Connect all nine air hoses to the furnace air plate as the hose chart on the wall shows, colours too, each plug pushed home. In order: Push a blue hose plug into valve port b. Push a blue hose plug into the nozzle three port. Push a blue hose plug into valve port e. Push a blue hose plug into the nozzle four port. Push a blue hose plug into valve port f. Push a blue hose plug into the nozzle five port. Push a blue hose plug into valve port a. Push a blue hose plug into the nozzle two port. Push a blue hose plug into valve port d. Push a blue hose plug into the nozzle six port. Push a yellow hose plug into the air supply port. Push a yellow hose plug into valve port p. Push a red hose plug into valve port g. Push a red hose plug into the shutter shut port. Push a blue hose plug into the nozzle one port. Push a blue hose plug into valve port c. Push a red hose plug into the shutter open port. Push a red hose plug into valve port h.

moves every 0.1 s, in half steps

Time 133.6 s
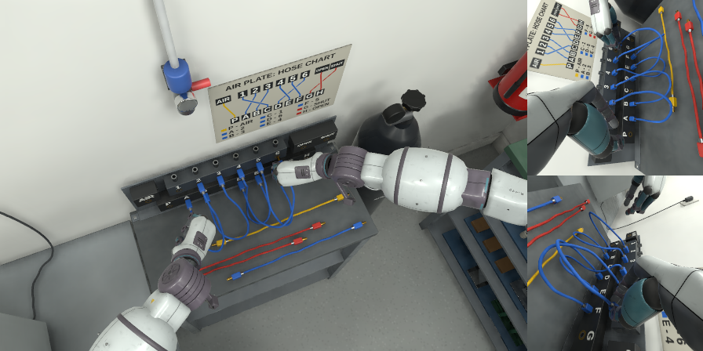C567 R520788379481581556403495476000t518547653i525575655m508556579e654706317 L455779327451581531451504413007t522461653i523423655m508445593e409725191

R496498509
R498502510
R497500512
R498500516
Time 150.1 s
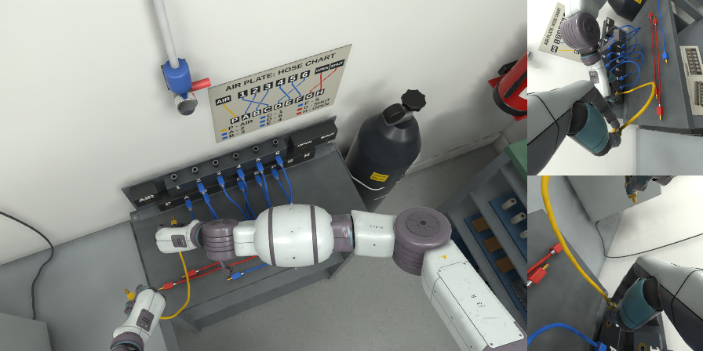C567 R443799337481580557404495474000t524543653i524573654m509555579e589732311 L429778284451581533450505413000t517455652i525427655m508445579e400697144

R487552542
R491540533
R492530525 L501500498
R495518517t504535484 L501500498500502500500
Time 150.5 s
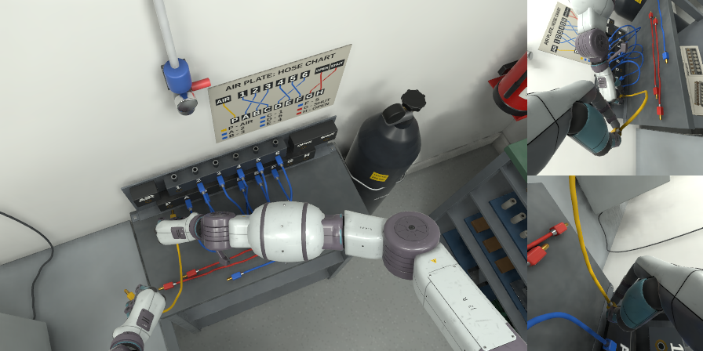C567 R440808344480580557404495474000t524543653i524573654m509555579e584733309 L429778284451581533451505413000t517455652i525427655m508445579e400697144

R498512510
R500508504
hold
R500500500
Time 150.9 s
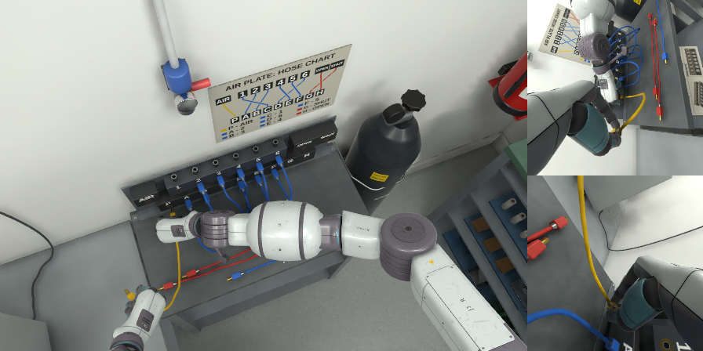C567 R440810346480580557404495474000t523543653i524573654m509555579e583733309 L429778284451581533450505414000t517455652i525427655m508445579e400697144

hold
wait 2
R500500500500498500500
R501500503500488500500
R502500505500478500500e491438529
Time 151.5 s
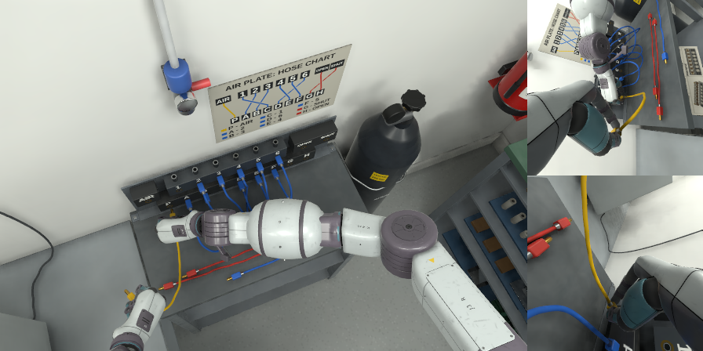C567 R440810346477580556405495469000t523543653i524573654m509555579e583731310 L429778284451581533450505414000t517456652i525427655m508445579e400697144

R503498510500474500500
R501498509500478500500
R501500509498488499500
R499500508
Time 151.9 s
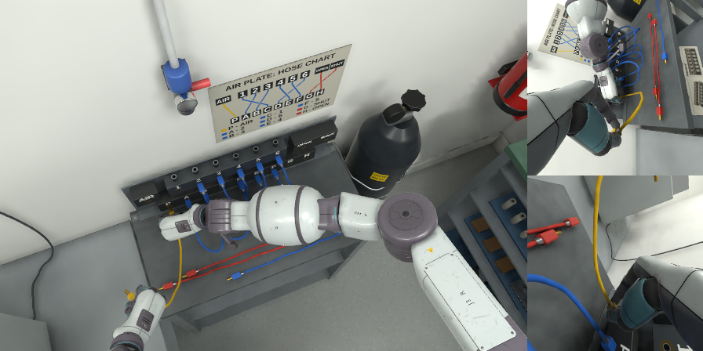C567 R440810347470580553410495457000t523543653i524573654m509555579e580718315 L429778284451581533450505414000t518456652i525427655m508445579e400697144

R497498507t503535485
R497500507
R496498509e492494499
R496498511500498500500e492496499
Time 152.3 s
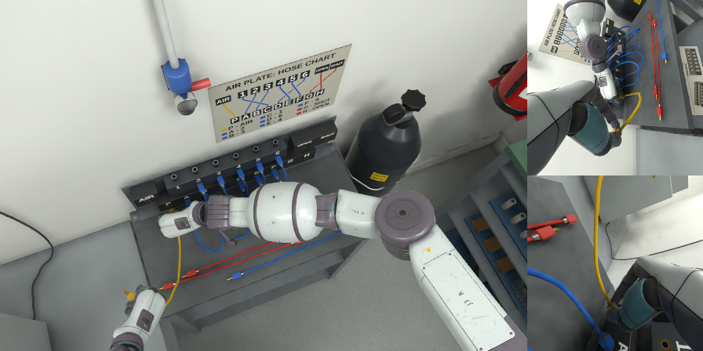C567 R439810349471580552410495457000t523543653i524573654m509555579e578715315 L429778284451581533450505414000t518456652i525427655m508445579e400697144

R497502514
R496502516
R496502516e493502495
R498502516e495506496
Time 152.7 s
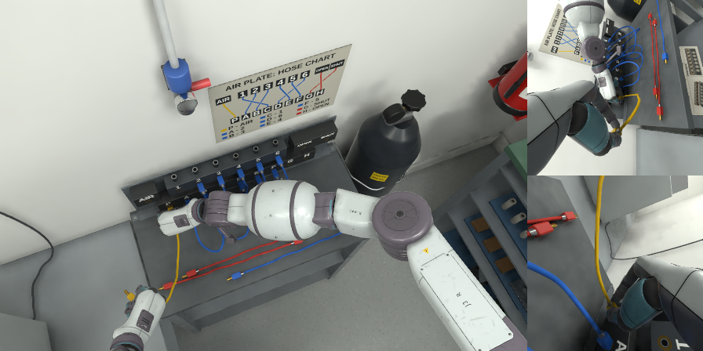C567 R439810350470580552410495456000t524543653i524573654m509555579e576715314 L429778284451581533450505414000t518456652i525427655m508445579e400697144

R498502521
R497502523
R496504526
R501504503500500500500
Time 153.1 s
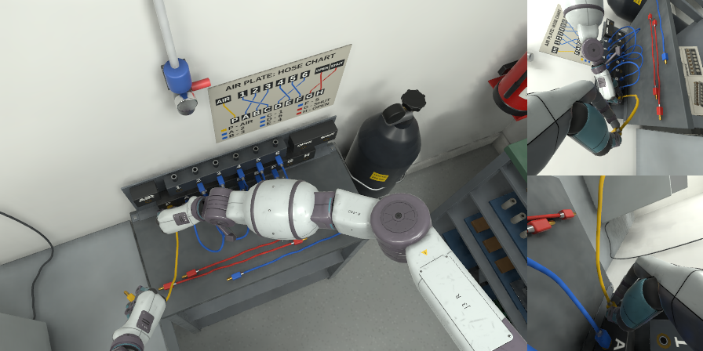C567 R438810352470580551410495456000t525543653i524573654m509555579e575715314 L429777283451580533450505414000t518456652i525427655m508445579e400697144

hold
hold
hold
hold
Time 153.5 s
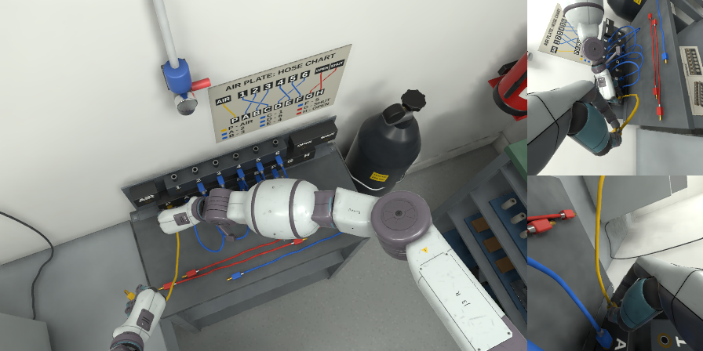C567 R438810351470580551410495456000t523544653i524573654m509555579e576715314 L429778284451581533450505414000t518456652i525427655m508445579e400697144

hold
hold
hold
hold
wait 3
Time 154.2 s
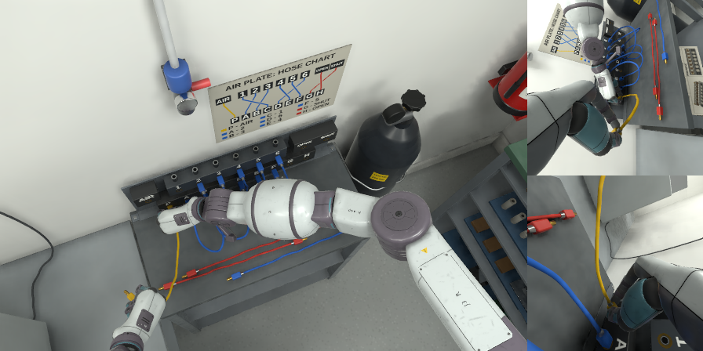C567 R438810351470580552410495456000t523544653i524573654m509555579e576715314 L429778284451581533450505414000t519456652i525427655m508445579e400697144

hold
hold
Rt505534484i507466483
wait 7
R503500499t504528489i505472488
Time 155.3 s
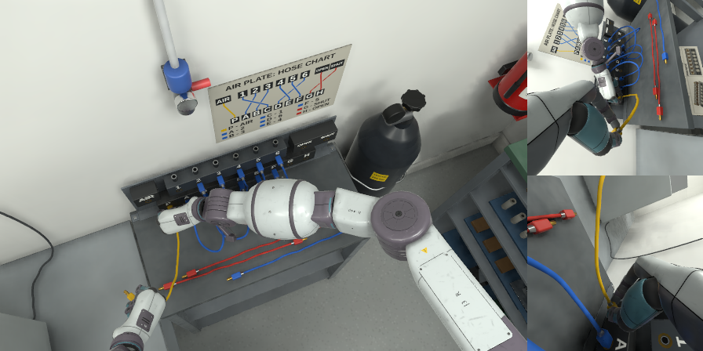C567 R438810351470580552410495456000t523544652i524573654m509555579e576715314 L429778284451581533450505414000t519456652i525427655m508445579e400697144

R503500499502500501500t502511497i502489497
Rt500499500i499500500
Ri499500500
R503500499i499500499
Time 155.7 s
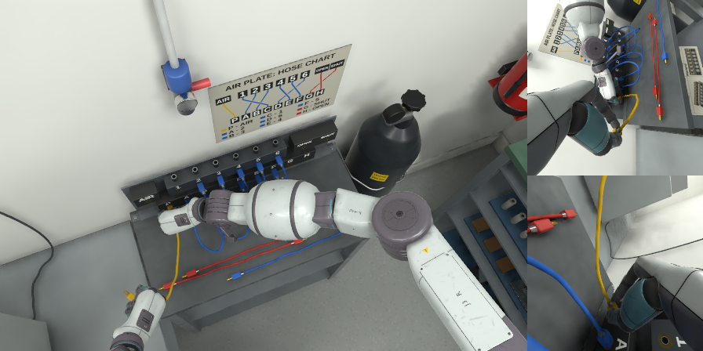C567 R439810351470580552410495456003t523542653i524576655m509555579e576715314 L429778284451581533450505414000t519456652i525427655m508445579e400697144

Rt500499499i500500499
Rt500499500i500500499
R501494496 Lt507464484
R506488491
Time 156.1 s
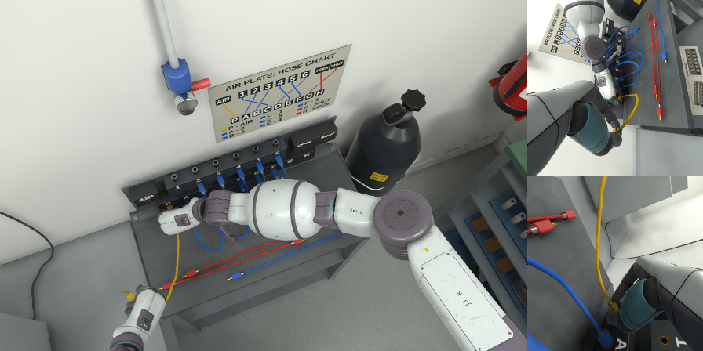C567 R439809351470580552410495456005t523541652i524577654m509555579e577715315 L429778284451581533450505414000t519456652i525427655m508445579e400697144

R511476483 L500500500499502502500
R515464474i500498500 L500500500497504503500
R519446464t500499500m500500501 L503500499496510505500
R523434458t500498500i500499500m500499506 L503500499493514508500
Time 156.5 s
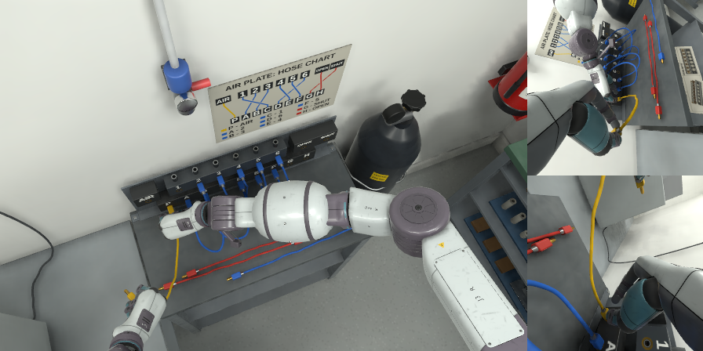C567 R443800345470580552410495456004t522541652i524576654m509555579e585716317 L429778284450580534446502416000t518456652i525427655m508445579e400696144

R531426454t499498500i500501500m500499505 L502500501491518512500
R539426455500502500500m500499509 L503502503490520515500
R554436468498506499500t499499501m500501506 L506502513488520513500
R567452484498510499500m500501505e574496510 L509504521489518511500
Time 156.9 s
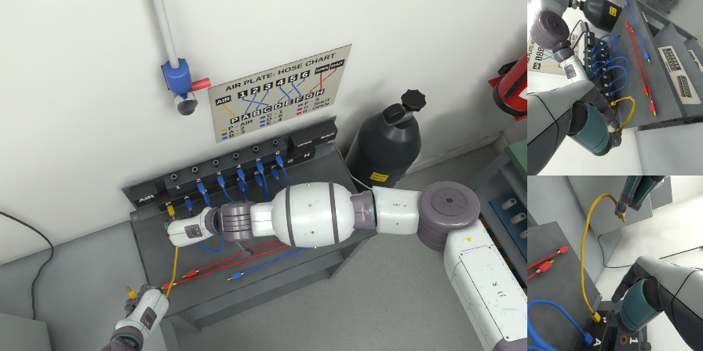C567 R452786337471580553409495459007t522539653i524577654m509555588e599715320 L429778286448578535435490425000t518456652i525427655m508445579e400697147

R581470502498516499500m500500503e581506507 L510504530492516510500
R593484516498520499500m500500503e588514501 L510506534493512508500
R602494524499522497500 L512508539493510506500
R604490531501522498500m500500502 L513502544495510507500
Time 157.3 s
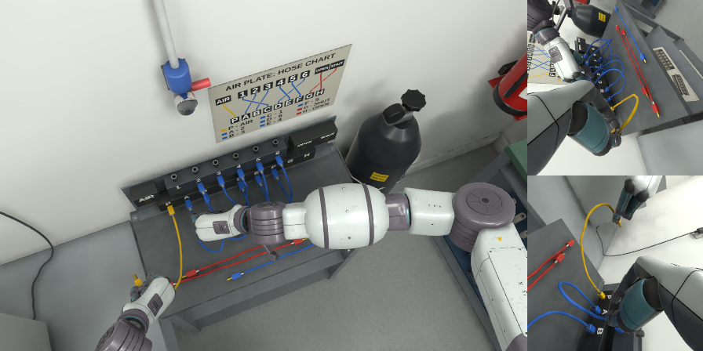C567 R472782341479580556404495472007t521538654i524577654m509555591e618718320 L431779293446576537429483432000t518456652i525427655m508445579e399701155

R607494530500524500500 L511506541495508507500
R607496530500524500500 L513506542495508507500
R605494529501524498500e587504483 L511506541495510507500
R604494531501524498500e582496483 L511506541495510507500
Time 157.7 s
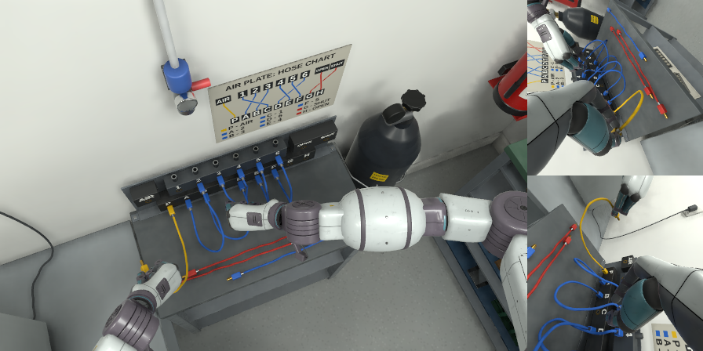C567 R495780347489580559401495489007t521538654i524577654m509554592e637720317 L434780302445575538425477437000t518455652i525427655m508445579e400706165

R604496531500524500500 L511506541495508507500
R604496531498522499500 L513508542495510507500
R604492531499522497500 L511506541495510507500
R604492531501524498500 L511504541495510507500
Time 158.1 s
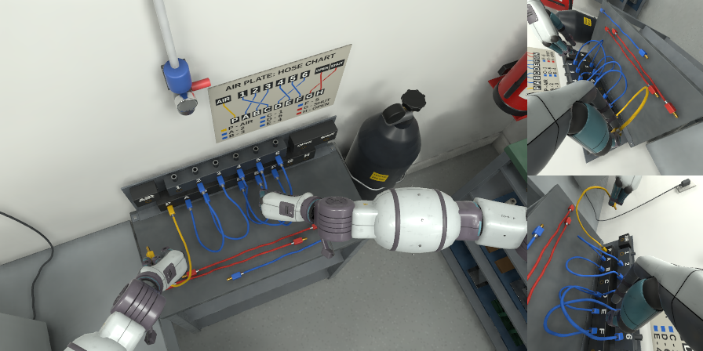C567 R517779354499580560400495505007t521538654i524577654m509554592e655719312 L436782311444574539423471444000t517455652i525427655m508445579e401709175

R605496529500524500500e573486473 L511506541496508505500
R604494531500524500500 L511506543498508506500
R596492530500522500500 L509508547495508507500
R585498525499520497500 L504512549495508507500e510506556
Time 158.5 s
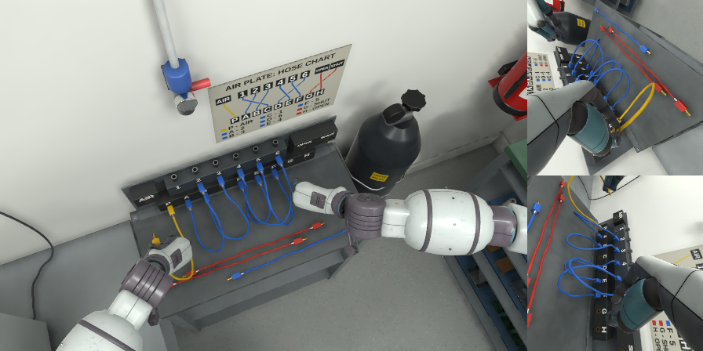C567 R539778359509581559403495522007t521538654i524577654m509554592e670717306 L438784320444572540421466449000t517455652i525427655m508445579e403712185

R565496520501514498500 L494510558499506504500
R543494515500510500500 L485512563499504502500
R523498507500506500500 L482516566
R509502504 L479514563
